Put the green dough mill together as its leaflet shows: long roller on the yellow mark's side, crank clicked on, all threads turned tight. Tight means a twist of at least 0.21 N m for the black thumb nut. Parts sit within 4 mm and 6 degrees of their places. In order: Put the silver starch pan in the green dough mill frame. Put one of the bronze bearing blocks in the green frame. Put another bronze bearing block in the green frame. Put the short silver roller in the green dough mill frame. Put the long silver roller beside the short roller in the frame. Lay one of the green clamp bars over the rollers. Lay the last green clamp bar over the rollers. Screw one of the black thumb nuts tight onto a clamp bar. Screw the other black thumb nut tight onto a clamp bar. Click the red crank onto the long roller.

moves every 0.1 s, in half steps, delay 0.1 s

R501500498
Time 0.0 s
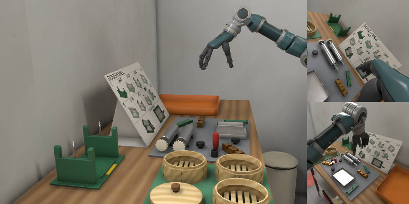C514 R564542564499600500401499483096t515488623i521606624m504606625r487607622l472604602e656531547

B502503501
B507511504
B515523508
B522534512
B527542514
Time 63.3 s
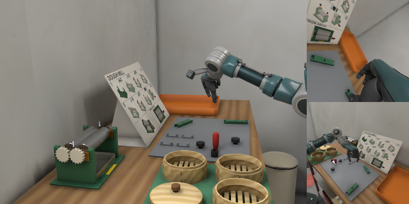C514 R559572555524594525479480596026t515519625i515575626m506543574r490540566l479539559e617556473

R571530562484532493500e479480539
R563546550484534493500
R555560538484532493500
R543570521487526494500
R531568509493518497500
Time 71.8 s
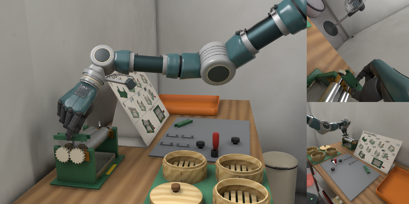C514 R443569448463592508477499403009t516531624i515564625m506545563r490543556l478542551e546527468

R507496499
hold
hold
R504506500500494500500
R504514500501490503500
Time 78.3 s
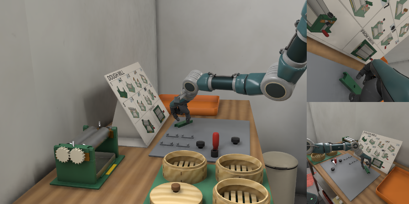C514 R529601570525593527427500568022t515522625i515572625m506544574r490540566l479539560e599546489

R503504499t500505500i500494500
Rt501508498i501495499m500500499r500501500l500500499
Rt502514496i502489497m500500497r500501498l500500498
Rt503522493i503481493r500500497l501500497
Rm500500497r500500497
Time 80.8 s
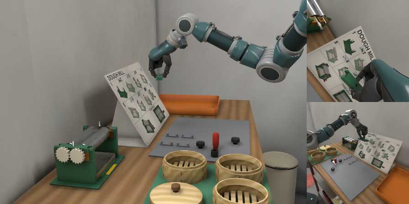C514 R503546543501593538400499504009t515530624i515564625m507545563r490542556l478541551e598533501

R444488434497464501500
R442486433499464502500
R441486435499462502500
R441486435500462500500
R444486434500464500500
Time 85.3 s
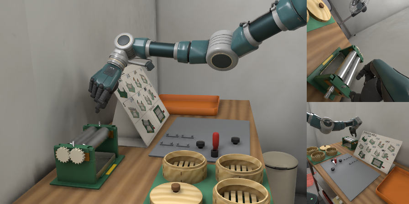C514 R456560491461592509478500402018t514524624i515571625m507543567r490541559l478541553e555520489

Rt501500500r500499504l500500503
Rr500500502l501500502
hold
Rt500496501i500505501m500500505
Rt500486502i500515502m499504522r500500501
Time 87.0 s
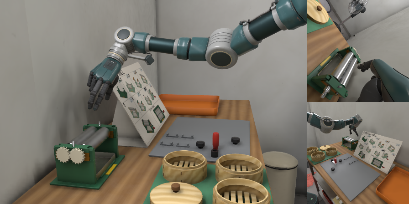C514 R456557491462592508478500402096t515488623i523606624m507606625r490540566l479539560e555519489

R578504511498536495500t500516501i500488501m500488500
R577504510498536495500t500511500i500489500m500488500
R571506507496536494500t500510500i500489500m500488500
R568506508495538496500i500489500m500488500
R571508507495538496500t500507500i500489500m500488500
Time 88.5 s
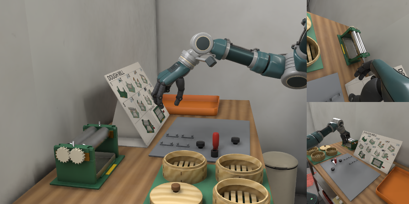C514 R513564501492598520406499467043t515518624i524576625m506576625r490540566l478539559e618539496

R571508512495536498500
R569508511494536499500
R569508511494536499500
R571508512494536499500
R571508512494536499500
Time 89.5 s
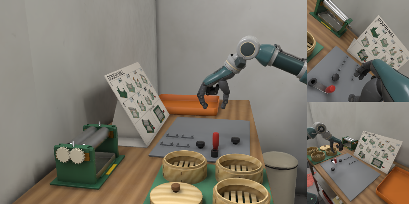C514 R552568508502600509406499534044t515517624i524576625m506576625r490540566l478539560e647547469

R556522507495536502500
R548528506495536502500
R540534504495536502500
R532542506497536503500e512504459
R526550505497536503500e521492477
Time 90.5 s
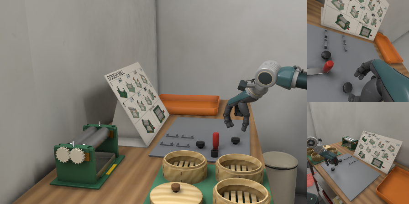C514 R571589511499600499442500582044t515517624i524576625m506576625r490540566l478539560e657548448

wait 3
R496500498
hold
R496500498
hold
hold
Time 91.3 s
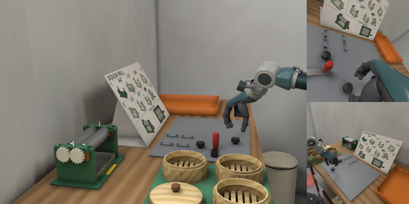C514 R571589511499600500442500582044t515517624i524576625m506576625r490540566l478539560e657548449

hold
R499526497502500501500e510490513
R497550497t500503500i500497500m500497500e517482525
R499552497i500498500m500499500e516482529
R499540497t501511499i500495499m500495499r500500498l501500498e510484526
R501524498t500504500i500496500m500496500r500499500l501500500
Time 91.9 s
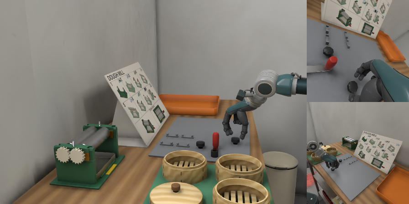C514 R571597511499600500442499582040t515519624i524574625m506575625r490540566l478539560e659546452

R499508497t500507500i500491500m500491500r500500501
R499502497t499502501i500496501m500496501r500500501l500500501
Rt500503500i500495500m500495500
R499500497i500498500m500499500
Rt501512497i499493498m500494498r500500498l500500499
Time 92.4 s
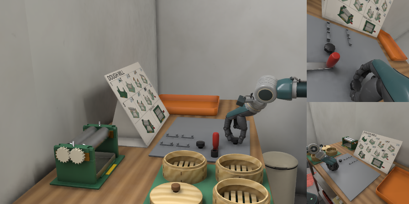C514 R571600511498600500442499582026t515526625i524567626m506567626r490540566l479539560e660544454

Rt502522493i499489497m499490496r500500497l500500497
Rt502527490i498487495m499487494r500500497l501500497
R499492497t502525491r500500497
R499462497t502525491i498486496m500486495r500500497l501501498
R495426498r500500497l500500498
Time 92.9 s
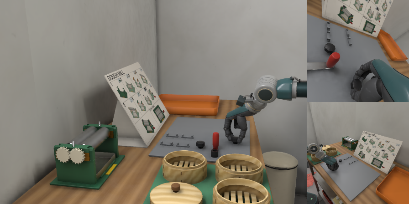C514 R571600511499600500442499582020t515530624i523564625m506565625r490540563l479539557e660544454

R484406497500494500500r500500497l500500498
R468404493500488500500t502524491i498488496m499488495r500500497l500500498
R448414490500484500500t501521493i498490497m499489496l500501498
R427430487500482500500t501519494i498491497m500490496r500501498l500501498e452498579
R409450484498482499500t501517495m500491497e433506582
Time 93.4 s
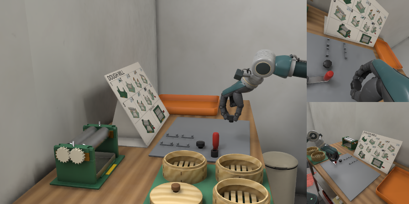C514 R565578510498600500436499577020t515529624i524564625m506565625r491540558l479540553e659541465

R401468480499482497500t501516496i499492498m500492497l500501499
R397478481500484500500t500515496r499501499l500501499
R396482478500484500500i499493498
R396484478500484500500t500514496r499501499
R397486481500484500500m500493497r500502499
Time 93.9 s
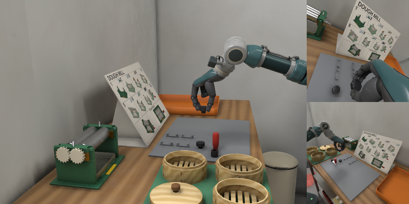C514 R538569506499600500425500566021t515528624i524564625m506565625r490541557l478542551e637544483

R397486481500484500500i499494498e403494540
R397484481501484503500t501514496e405488537
R397484481501484503500t501515495i499493497m500492497
R399486481499484502500t501517495i499491498m500491497
R399484481499484502500t502520493i499490497m500490496
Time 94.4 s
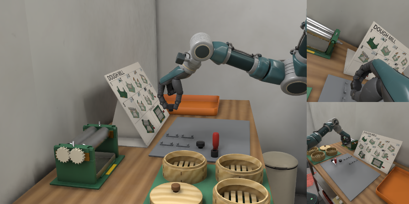C514 R510565501499600500416500554021t515529624i523564625m506566625r490543556l478542551e611542493

R400484480500484500500t502524492i498488497m500488496
R400484480500484500500t502523492m499488495
R399486481501484503500i498489496
R400486480499486502500t502521493m499489495
R400486480499484502500t502520494i499490497m500490496
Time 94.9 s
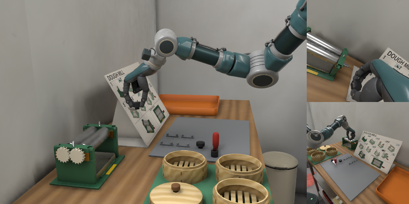C514 R482561496500600500409500541020t515529624i523564625m506565625r490543556l478542551e584536495

R400490480499482502500i499491497
R404502479499482502500
R427530483500484504500
R454552486500486504500t501519494
R483542490m500491497
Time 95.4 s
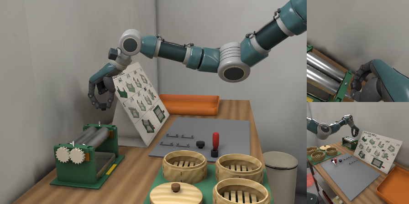C514 R456562492500600499404500526021t515529624i524564625m506565625r490543556l478542551e562529487

R499514493499496502500
R504502495
Rm500490496
hold
R503504497502500501500
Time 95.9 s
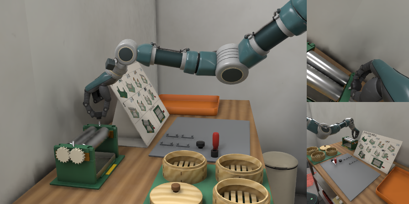C514 R453567491500600499403500523021t515529624i524564625m506565625r490543556l478542551e560530484

R506510496
R506514496
R503512497
R503514497
R503514497
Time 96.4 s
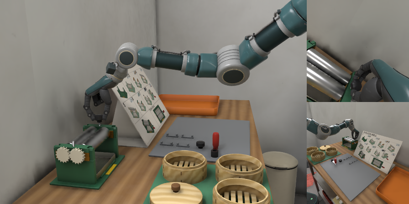C514 R454570491499600500403499523021t515529624i524564625m507565625r490543556l478542551e561531484

R503510497
hold
Rt503520494
hold
R503500497500502500500t502516495i499493498m499492497
R503500499500512500500t500505499i500498500m500497500
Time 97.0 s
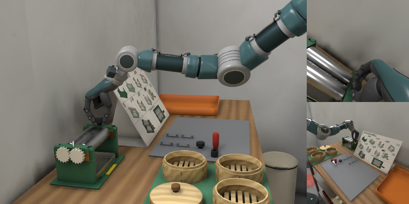C514 R454572491499600500403499523021t515528624i524563625m507565625r490543556l478542551e561532483

R503500499500522500500t500501500i500499500m500499500
R503500497500532500500t500501500i500499500
R503500497500540500500i500499500m500499500
R503500497500556500500
R503498497500574500500t501499499i499503499m500502499
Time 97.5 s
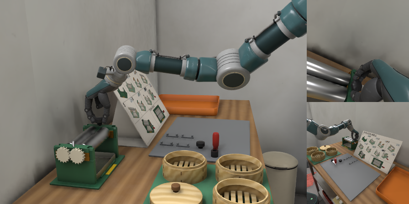C514 R453572491499600500412499548024t514527624i524564625m507567626r490543556l478542551e560534480

R503498497500584500500t501496499i499506499m500505499
R501498498501580498500t501495500i499506500
R482496507503546499500t500497500i500504500
R464494517502510501500m500500501r500498504l500499501
R466494527500494500500r500499504l501498505
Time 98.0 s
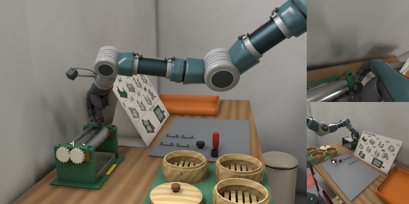C514 R450573492499600500452500588034t514522624i524570625m507572625r490543556l478542551e548532467

R479494532500492500500t501503500m500499500r500499503
R498496534502490501500t500506500i500499501r500500502
R516496533502490501500t498507500r500500502
R533498525502490501500t496506499r500500502l500500501
R543500511500490500500t492503500r500499501
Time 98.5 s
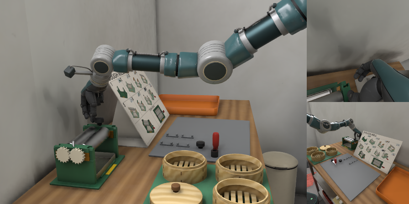C514 R446572499499600500445500584029t522526624i524570625m507570625r490542561l479540556e545526468

R544502489500490500500t490496500r500499501
R533502469500488500500t491491502
R511502457501488498500t495489502
R491502457500490500500t499491501
R473500468500490500500t503493501
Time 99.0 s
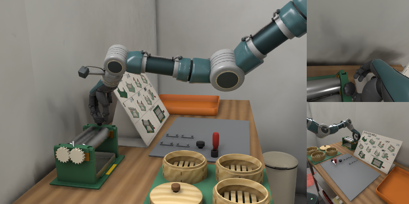C514 R453572496499600500438499578031t507525624i524570626m507570625r490541562l479540557e553533473

R463498484500490500500t508496501
R465496504499490502500t510502500
R473496521499490502500t509507500
R492496534500492500500t505508499
R509496535500492500500t501508499
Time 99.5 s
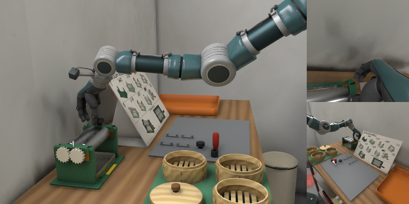C514 R444572494499600500431500572038t518517625i524570626m507570625r490541562l479540557e547528469

R527496527502490501500t498506499
R540498518502490501500t493504500
R545502498500490500500t490498501
R540504478500488500500t488491502e534520522
R524506460500488500500t492486502
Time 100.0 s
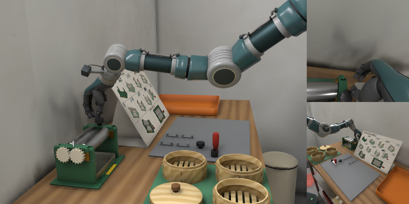C514 R450572499498600500425499567019t516536622i524570626m507570625r490541562l479540557e553531475

R503504453501490498500t497484502
R481500459500490500500t501488502
R467500470498490499500t506492502
R464500493498490499500t509500501
R468498514499490502500t509506500
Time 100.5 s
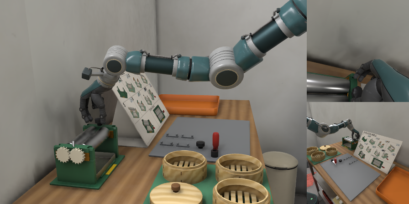C514 R448572491500600500419500559043t509512625i524570626m507570625r490541562l479540557e553532474

R483498529501490503500t506510500
R502496536502490501500t502511499
R521496531500490500500t499509499
R535496524500490500500t493508499
R545498507500490500500t491501500
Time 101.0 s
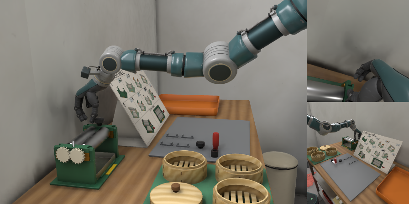C514 R444572497499600499414499551027t524528623i524570626m507570625r490541562l479540557e550528475

R545502487500490500500t489494501
R531506465500488500500t492487502
R512506453501488498500t496484503
R490502454501490498500t501486502
R473502462500490500500t506490502
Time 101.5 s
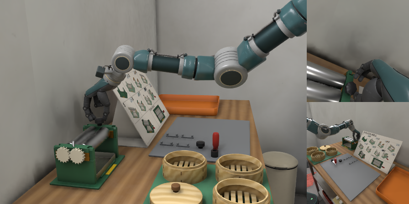C514 R452572494499600500410499543032t505523623i524570626m507570625r490541562l479540557e558532480

R464502482499490502500t510498501
R466500502499490502500t511506501
R477498523500490500500t507511500
R492496534500490500500t503513499
R512496536499492502500t499511499
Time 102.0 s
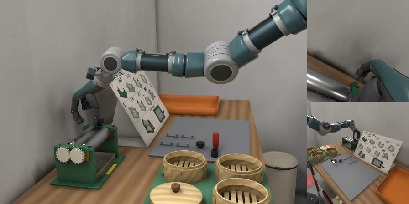C514 R443573492499600500406499534038t520517625i524570626m507570625r490541562l479540557e550528475

R531498529500490500500t495507499
R543500512502490501500t492501500
R547502492500490500500t490493501
R548504471501488498500t493487503
R542506455501490498500t497483504
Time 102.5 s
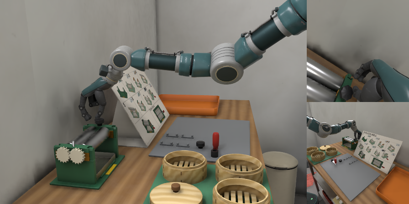C514 R450572497498600500404498527020t512535621i524570626m507570625r490541562l479540557e556529481

R525504463498494499500t502485503
Rt503494501
Rt503501500i500501500r500500502l500500501
Rl500500502
Rt502503499r500500502
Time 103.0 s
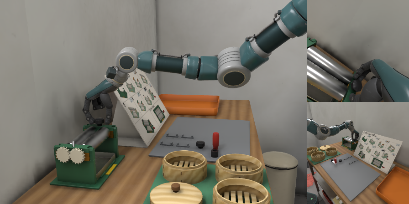C514 R453573491499600499403499523035t514520625i524570626m507570625r490540563l478539557e561533482

R505496498r500500502
R493496490502496501500l501500501
R471496481502488501500
R459498480500484500500
R459498488500484500500t500503500
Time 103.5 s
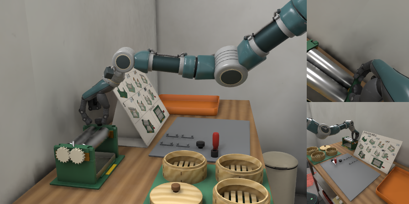C514 R450573489499600500402499517038t515518624i524571626m507570625r490540566l479539559e558532481

R467496505500484500500t500507500
R478496521499482502500t498508500
R493496532501482503500t496507499
R512498536502482501500
R529498528500482500500t494500500
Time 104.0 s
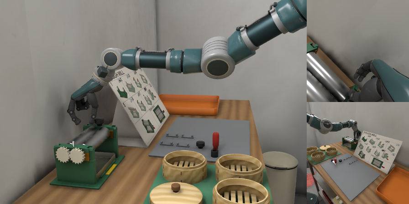C514 R442573491499600500400499501027t518528624i524571626m507570625r490541566l479539559e549524477

R540500513500482500500t494495501
R544502493500482500500t496492501
R540502474500482500500t500489502
R524500460500482500500t503490502
R505500454500482500500t506493501
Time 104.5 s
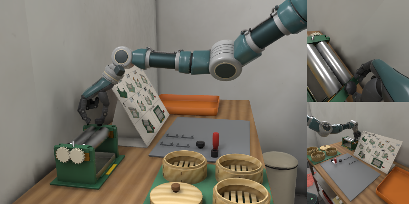C514 R451573493499600500401499485032t507523624i524571626m507570625r490541566l479539559e556527483

R488500458500482500500t509498501
R474498469498482499500t510504500
R466498487498484499500t507510499
R469496506499484502500t502514499
R481496522501482503500t497514499
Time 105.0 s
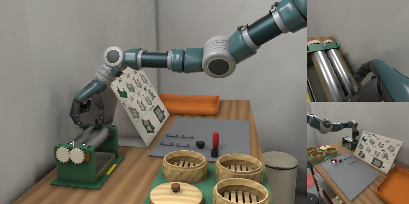C514 R445573485499600499405499469040t522515625i524571626m507570625r490541566l479539559e549524478

R498496534502482501500t494509499
R519498532500482500500t494503499
R536498523500482500500t495498500
R549498508500482500500t497494501
R559500495500482500500t499491502
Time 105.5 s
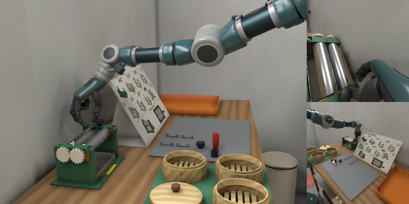C514 R446573492499600499411498454022t513533622i524571626m507570625r490541566l479539559e542515477

R553502489500486500500t503488503
R533500489t508487503
Rt506493501
R503498497t502499500
Rt500502500
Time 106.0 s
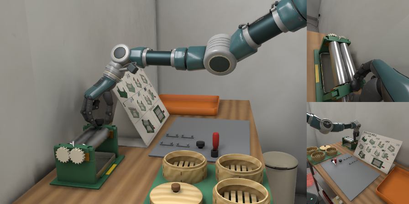C514 R453573491498600499415498447036t516520625i524571626m507570625r490541566l479539559e551523482

hold
hold
hold
R508496497
R510496498
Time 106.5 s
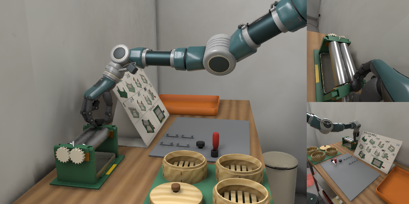C514 R453573492499600499415498448033t515522625i524571626m507570625r490541566l479539559e551523482

hold
hold
hold
R503496497500504500500t500506500i500495500m500496501
R503496497500508500500
R505496498500512500500t500506500i500494500m500495500
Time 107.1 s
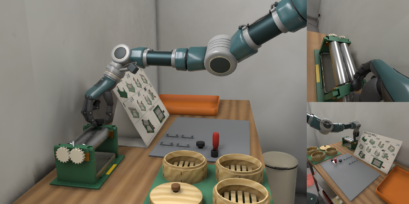C514 R454573492499600499414498448031t515524625i524570626m507570625r490541566l479539559e552523483

R505498498502514501500i500499499m500498499
R505498498502526501500t501518494i499491497m499490496r500500499l500500499
R505498498500540500500t504534486i497483494m499483492r500500497l500500497
R505498498500556500500t506541479i497478492m499478490
R503496497500572500500t508539480r500500497l501500497
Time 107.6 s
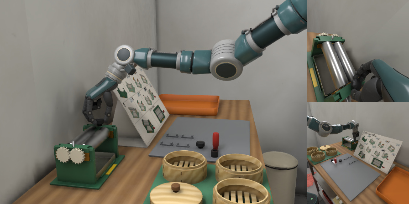C514 R454573491499600500405499468021t513530624i524566625m506567625r490541565l479539558e557528484

R503496497500584500500t509538481r500500497
R503496497500590500500t510536482i495480493l500500498
R503496497500596500500t511533485i495483494m497480491r500500497l500500498
R503496497502600501500t512528488i496485495m497482493l500500498
R504496500503590499500t513525490i497486496m499484494r500501497l500501498
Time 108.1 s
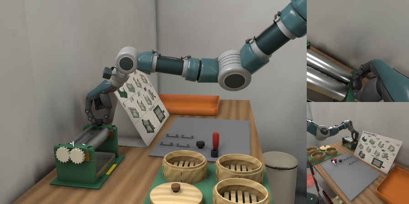C514 R454573491499600499409500542020t510531623i524565625m507568626r490540560l479540554e560535479

R505496502503576499500t511523491i498488496m500484494l500501498
R507494503501566498500t510522492i498490497
R510494502501560498500t509521493i498491497r499501499l500501499
R512494503501552498500m498483493r499501499
R512496503501542498500t506520493m498482493l500501499
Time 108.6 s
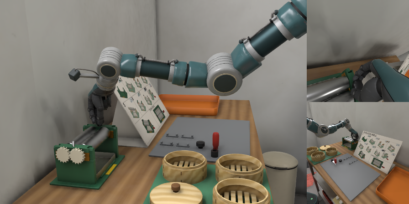C514 R453573490498600500456500590019t516532624i524562625m507569626r490541557l479541552e550534465

R516496503501526498500t499515494m498481492r500501499
hold
Rt496517493m499484494
R519496502i498493498
R519496502500502496500t498514495i499495498m499487496
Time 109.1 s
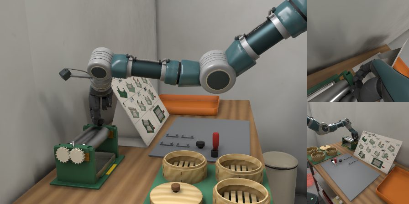C514 R452573490497600500474499596013t521536623i524560624m508569626r490543556l478542551e546532462

Rt499504498i499498499m499495498
Rt500499500i500500499m499500500
Rt500498500i500501500m499500500
Rt499498500m499500499
Rt498499500i498499499m500502499
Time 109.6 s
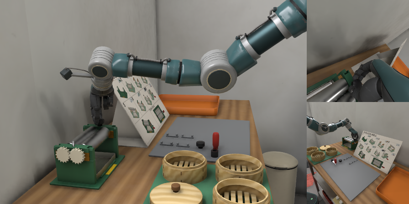C514 R453572491498600500474500597020t524533623i526565625m507571627r490543556l478542551e546532462

Rt496494500i499502499m500505499r500499502l500499501
Rt492491500i499505499m500503499r500497503
Rt489490501i498506500m499500500r500498506l500499504
Ri498505500m499498500l501499503
Rt498498501i499502501r500500503l501499506
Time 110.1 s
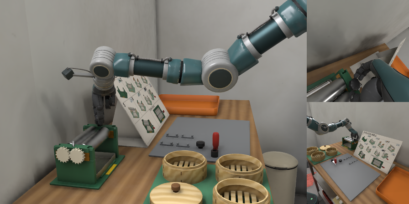C514 R454573491499600500475500597036t515522624i523572625m507574625r490540561l478540553e546531462

Rr500500502
Ri501499500r500500502l500499504
Rr500500502l500500502
Rr500500502l500500501
Rr500500502
hold
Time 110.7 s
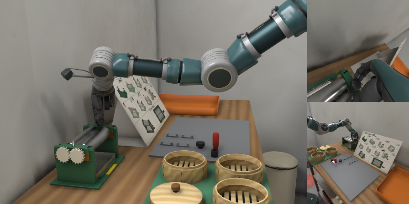C514 R454573491499600500475500597037t515521625i524572625m506573625r490540565l478539559e545531462

R503500499
hold
R501498498
hold
hold
hold
